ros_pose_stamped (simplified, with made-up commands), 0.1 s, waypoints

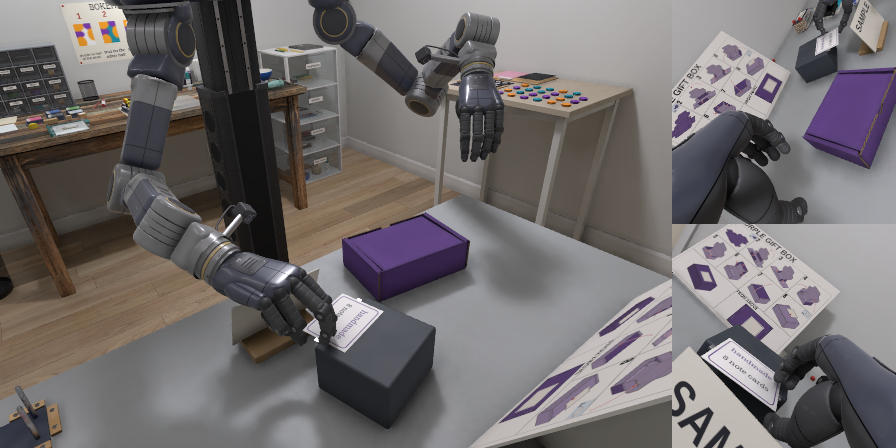R 657 -269 81, 48 22 -85, 77 35 53, 33, tips 15 23 124, 24 71 125, 6 71 125, -10 40 66, -22 40 59. L 528 178 178, 10 -10 -99, -70 70 -14, 50, tips 15 -14 124, 21 -79 125, 4 -79 125, -12 -80 121, -28 -82 109. Base. Camera 1013 -469 473, -71 50 -50, 59 80 -5
right_pose: {position: {x: 0.6574, y: -0.2691, z: 0.0809}, orientation: {x: 0.520, y: 0.809, z: 0.232, w: 0.147}}
right_gripper: {position: 0.0329}
right_thumb: {thumb_x: 0.0151, thumb_y: 0.0229, thumb_z: 0.1241}
right_index: {index_x: 0.0236, index_y: 0.0705, index_z: 0.1252}
right_middle: {middle_x: 0.0062, middle_y: 0.0710, middle_z: 0.1250}
right_ring: {ring_x: -0.0099, ring_y: 0.0399, ring_z: 0.0656}
right_little: {little_x: -0.0217, little_y: 0.0395, little_z: 0.0591}
left_pose: {position: {x: 0.5283, y: 0.1781, z: 0.1784}, orientation: {x: -0.379, y: 0.923, z: -0.064, w: 0.026}}
left_gripper: {position: 0.0502}
left_thumb: {thumb_x: 0.0147, thumb_y: -0.0141, thumb_z: 0.1240}
left_index: {index_x: 0.0209, index_y: -0.0792, index_z: 0.1253}
left_middle: {middle_x: 0.0043, middle_y: -0.0795, middle_z: 0.1252}
left_ring: {ring_x: -0.0123, ring_y: -0.0798, ring_z: 0.1214}
left_little: {little_x: -0.0278, little_y: -0.0820, little_z: 0.1093}
base: {forward: 0.0000, left: 0.0000, turn_left: 0.000}

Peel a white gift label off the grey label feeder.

right_pose: {position: {x: 0.6565, y: -0.2603, z: 0.0805}, orientation: {x: 0.521, y: 0.810, z: 0.226, w: 0.144}}
right_gripper: {position: 0.0302}
right_thumb: {thumb_x: 0.0150, thumb_y: 0.0238, thumb_z: 0.1240}
right_index: {index_x: 0.0236, index_y: 0.0676, index_z: 0.1256}
right_middle: {middle_x: 0.0062, middle_y: 0.0682, middle_z: 0.1253}
right_ring: {ring_x: -0.0099, ring_y: 0.0399, ring_z: 0.0662}
right_little: {little_x: -0.0215, little_y: 0.0396, little_z: 0.0591}
left_pose: {position: {x: 0.5286, y: 0.1787, z: 0.1786}, orientation: {x: -0.379, y: 0.923, z: -0.064, w: 0.026}}
left_gripper: {position: 0.0501}
left_thumb: {thumb_x: 0.0148, thumb_y: -0.0140, thumb_z: 0.1240}
left_index: {index_x: 0.0209, index_y: -0.0792, index_z: 0.1252}
left_middle: {middle_x: 0.0044, middle_y: -0.0795, middle_z: 0.1251}
left_ring: {ring_x: -0.0122, ring_y: -0.0800, ring_z: 0.1214}
left_little: {little_x: -0.0278, little_y: -0.0821, little_z: 0.1093}
base: {forward: 0.0001, left: -0.0004, turn_left: 0.000}
